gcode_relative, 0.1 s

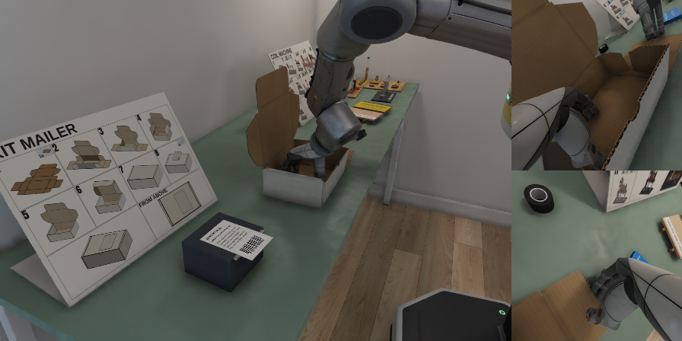R 555 -211 807, -20 55 -81, 19 -79 -58, 28, tips 15 29 134, 25 73 135, 7 72 135, -11 73 132. L 577 104 798, 1 0 -100, -83 56 -1, 76, tips 11 -5 134, 24 -97 135, 6 -97 135, -12 -98 131. Base. Camera 405 978 1282, 30 -84 -45, -94 -33 0

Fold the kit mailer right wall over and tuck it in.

T1 G91 G1 X-0.1 Y0.4 Z5.5 A0.0 B0.0 C0.0 S27.2
T2 G91 G1 X0.0 Y0.0 Z0.0 A0.0 B0.0 C0.0 S79.5
